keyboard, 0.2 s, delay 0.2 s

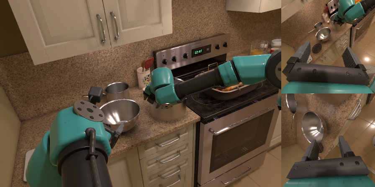R 3 485 781, -22 80 55, 77 49 -41, 58. L -137 300 402, 14 31 94, 82 50 -28, 94. Camera 1680, -6 49 87, 99 11 0

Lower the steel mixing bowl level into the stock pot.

R> a35 f30 w14 k5 e5 j3 x4
